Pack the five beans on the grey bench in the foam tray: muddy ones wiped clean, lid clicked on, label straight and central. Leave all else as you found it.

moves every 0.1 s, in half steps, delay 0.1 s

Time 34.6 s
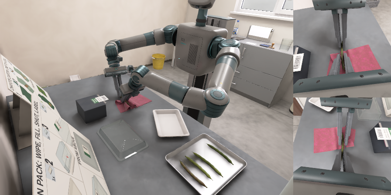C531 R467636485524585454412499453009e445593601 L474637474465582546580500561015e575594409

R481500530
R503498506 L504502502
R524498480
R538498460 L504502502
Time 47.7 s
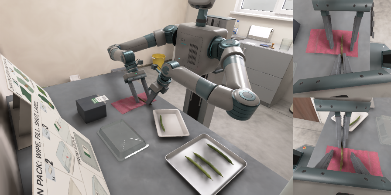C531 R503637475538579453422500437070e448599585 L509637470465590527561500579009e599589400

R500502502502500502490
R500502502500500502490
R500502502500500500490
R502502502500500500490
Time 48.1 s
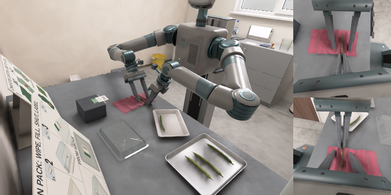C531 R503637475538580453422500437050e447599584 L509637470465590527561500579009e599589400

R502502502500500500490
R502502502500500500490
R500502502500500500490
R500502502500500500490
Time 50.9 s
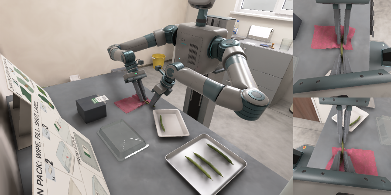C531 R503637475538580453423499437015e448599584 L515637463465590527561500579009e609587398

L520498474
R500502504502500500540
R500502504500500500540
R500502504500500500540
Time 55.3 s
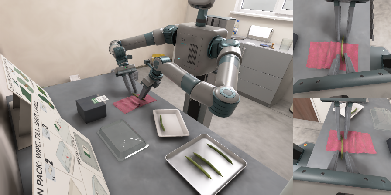C531 R487636495537578449420500440026e447597612 L498634483463588529562500579020e582591405

L464490538514508519500
L476494524e498516504
L487496513505502508500e498504502
hold
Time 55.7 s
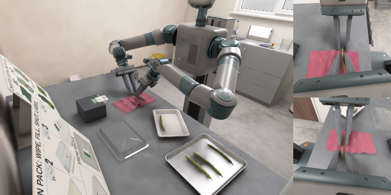C531 R487637495538578450420500440026e447597612 L493633488457583536565500576020e582594406

hold
hold
R502498500500500500481 L502498500500500500540
L502498500500500500540
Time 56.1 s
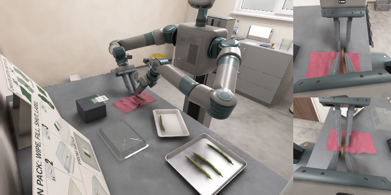C531 R487637495538578450420500440026e447597612 L492633488456582537565500576022e582593406

L502498500500500500540
L502498502500500500520
hold
hold
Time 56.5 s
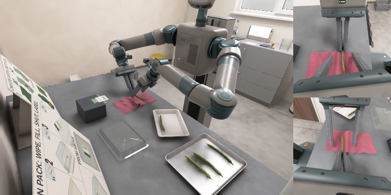C531 R487637495538578450420500440008e447597611 L492633488456582537565500576080e582593406

L502500500
R502498502502500502500 L502510500
R502498502504500504500 L502520500
R502498500507500505500 L502526502
R500498500507500505500 L502524502
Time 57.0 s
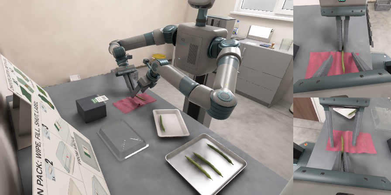C531 R487637495537579451420500440008e446597610 L492635488457582537565500576080e582595406

R500498500507500505500
R502498502507500505500 L502506500
R502498502
hold
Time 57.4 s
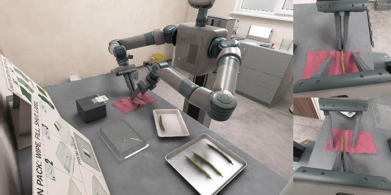C531 R487636495535581454420500440008e446595608 L492637488456582537565500576080e583596406

L502504500500500500500
hold
L502504502500500500490
L502504502500500500490
L502504502500500500490
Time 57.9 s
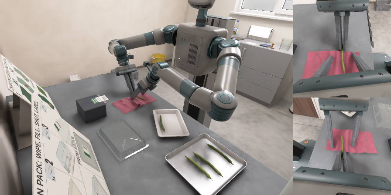C531 R487636495534582454420500440008e445595608 L492637488456582537565500576070e583597406

L502504502500500498490
L502504500498500498490
L502504500498500498490
L502504502500500500490
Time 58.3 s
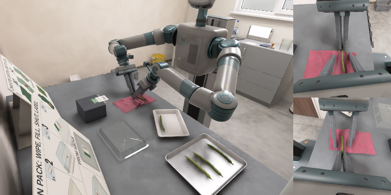C531 R487636495534582454420500440008e445595608 L492637488456582537565500576050e583596406

L502504502500500500490
L502504500500500500490
L502504500500500498490
L502504500500500498490
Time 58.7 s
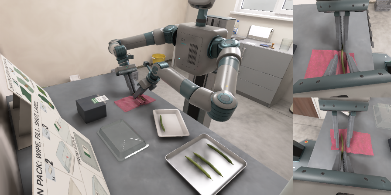C531 R487636495534582454420500440008e445595608 L492637488456581538565500576030e583597406

L502504502498500498490
L502504502498500500490
hold
L502504502500500500496
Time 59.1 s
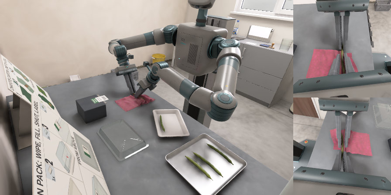C531 R487636495534582454420500440008e445595608 L492637488456582537565500576017e583596406

hold
R497498506
R487498515
R474496527
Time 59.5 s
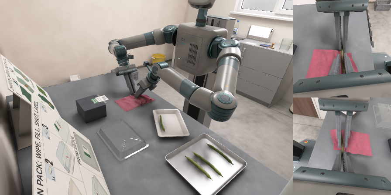C531 R486636495534582454420500440008e446595609 L492637489456581538565500576016e583597406

R461496536
R456498539
R457498536 L504504500
R474498521 L504504500
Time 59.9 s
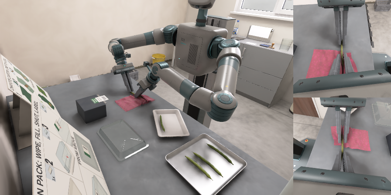C531 R481636501535582454420500440008e446594616 L492637489456581538565500576015e583597406

R500498500
R526500479
R545498463
R552498457e495504444
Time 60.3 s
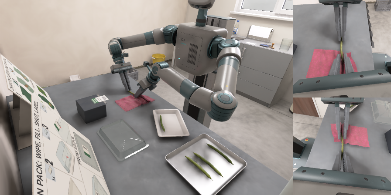C531 R480636501534582454420500440008e446594614 L492637488456582537565500576016e583597406

R550498457
hold
R506498499
R478498524
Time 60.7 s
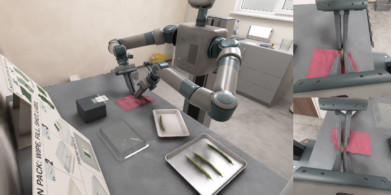C531 R487636495534582454420500440008e445594607 L492637488456582537565500576016e583597406

R458498540
R448500547
R448500543
R459498534
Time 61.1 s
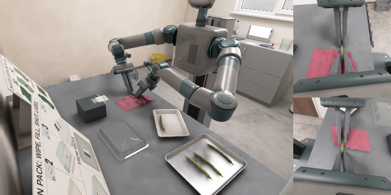C531 R481636501535582454420500440008e446593616 L492637488456581538565500576015e583597406

R474498521
L504504500500500498540
L504504500500500498540
L504504500500500498540
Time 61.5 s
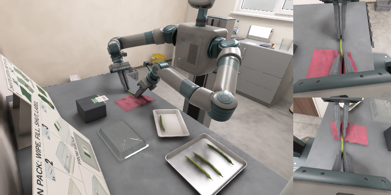C531 R476636504535582454420500440008e446593619 L492637488456582537565500576038e583597406

L502504502498500500532
hold
L502504502
hold
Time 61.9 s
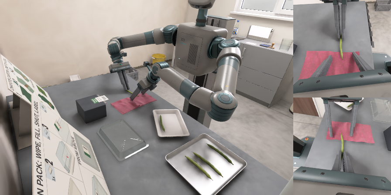C531 R476636504534582454420500440008e446593619 L492637488456582537565500576085e583597406

hold
L504484500
L506462497
L511426491500502500500
R502494500 L520404480
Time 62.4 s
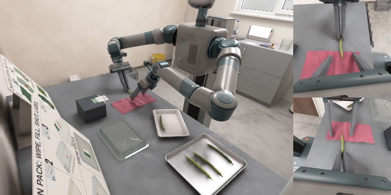C531 R476636504534582454420500440008e446593619 L493634488456582537565500576086e583594406

R504478498 L540410456500504500500
R507456493 L561432430500504500500
R520430480500504500500 L580460410500506500500
R534416460500510500500 L591482399500508498460e637474464
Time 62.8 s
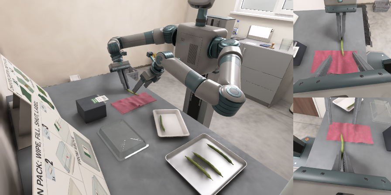C531 R476632504534582454420500440008e445590617 L499620480457582538566501575086e594586400

R556430434500520500500 L592492394500508500460
R574456412500528500500e488478395 L594498392500508500463
R587480399500532500500 L592498394500508500500
R590490393500534500500 L594500394500508498500
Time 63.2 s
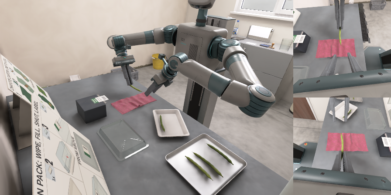C531 R485622492529582451414500450008e443586602 L514619463458582540570501572028e618582397

R590496393500536500500 L592498394500508498500
R590496393498536500500 L592498394500508498500
R592496393498536500500 L592498394500508500500
R592498393498536500500 L592498394500508500500
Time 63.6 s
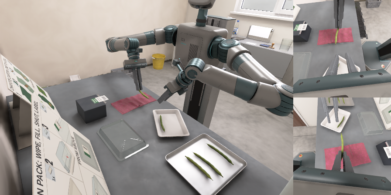C531 R500622474518582446405500468008e446587577 L529619445460582542573500569028e640579398

R590498393498538500500 L592498394500508500500
R590498395498538500500 L592498394500510500500
R588500397498536500500e574498348 L592498396500510498500
R587504399498532500500 L592498394498508498500
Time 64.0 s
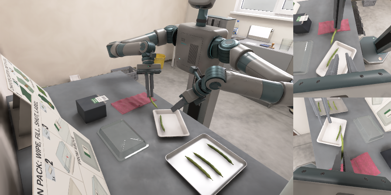C531 R515622456507582444401500488008e456588550 L545619426462581544576500565028e656575402

R579512408498524500500 L592498394498508498500
R571518421498516500500 L592498396498508500500
R558522438 L592498396500508500500
R543522452498504500500 L590500397500508500500
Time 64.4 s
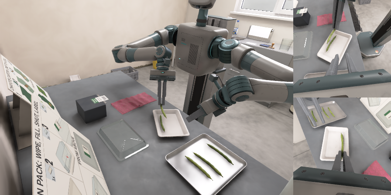C531 R528624440499582443400500502008e468588532 L560619408464582546579500561028e665572406

R527514471 L585508403
L578522410498506498500
L569536423
R502498502 L558548436
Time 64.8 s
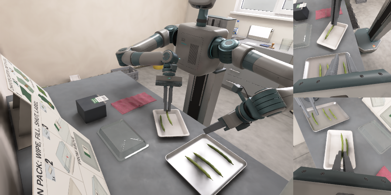C531 R532627435498582443400500503008e472590528 L574621392466581547581500558028e668571407

L545552449
L534546462
L522530478
hold
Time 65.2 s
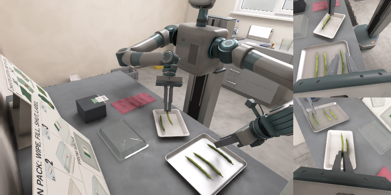C531 R533627435498582443400500503008e472590528 L581629383467582547582500558028e668572407

hold
hold
L500498502
hold
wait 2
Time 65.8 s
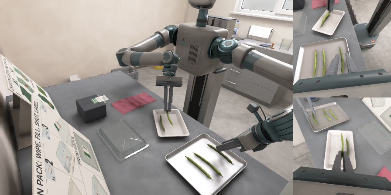C531 R533627435498582443400500503008e472590528 L582631382467582547582500558028e668572407

R498498504 L498496504
hold
hold
L498498502
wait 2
